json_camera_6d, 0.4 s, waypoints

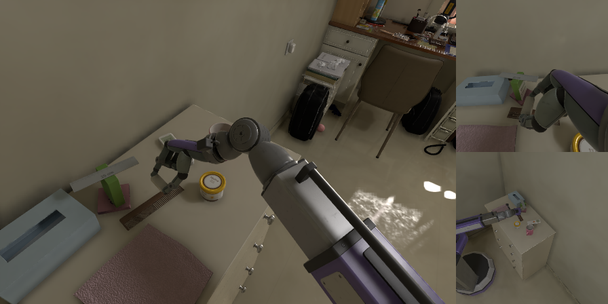R -154 59 600, -59 78 18, -63 -59 50, 21, tips 15 14 122, 15 68 123, 7 33 71, -8 29 65, -17 31 57. Camera 602, 9 -70 -70
{"arm": {"position": [-0.154, 0.059, 0.600], "rotation": [-0.499, -0.185, -0.847, -0.630, -0.593, 0.501], "gripper": 0.021, "thumb": [0.015, 0.014, 0.122], "index": [0.015, 0.068, 0.123], "middle": [0.007, 0.033, 0.071], "ring": [-0.008, 0.029, 0.065], "little": [-0.017, 0.031, 0.057]}}

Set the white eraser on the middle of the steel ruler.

{"arm": {"position": [-0.243, 0.029, 0.595], "rotation": [-0.536, -0.228, -0.813, -0.554, -0.632, 0.542], "gripper": 0.006, "thumb": [0.015, 0.025, 0.120], "index": [0.016, 0.058, 0.121], "middle": [0.007, 0.033, 0.070], "ring": [-0.008, 0.029, 0.063], "little": [-0.016, 0.031, 0.058]}}
